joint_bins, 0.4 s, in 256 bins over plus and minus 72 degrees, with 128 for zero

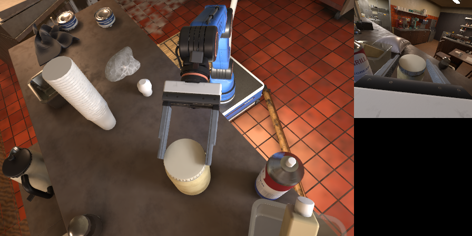R joints 45 17 45 1 43 -1, 897 -692 1332, 69 -68 -26, -70 -72 1, 93. Camera 1064 -730 1791, -48 15 -86, 54 82 -16

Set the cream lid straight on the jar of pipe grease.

116 132 122 77 140 174 165
